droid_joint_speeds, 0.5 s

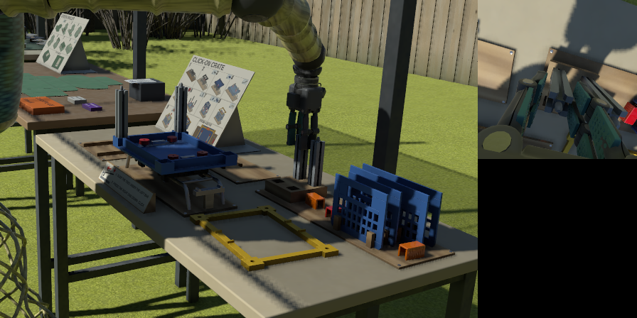R joints 93 30 67 77 -82 -70 42, 882 -158 142, 0 0 -100, 6 -100 0, 40. Torso joints 717. Base. Camera -112 -1554 562, 48 83 -27, 87 -49 5

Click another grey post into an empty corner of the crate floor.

[0.00, -0.01, 0.00, -0.01, 0.00, 0.01, 0.00, 1.00, 0.000, 0.000, 0.000, 0.000]
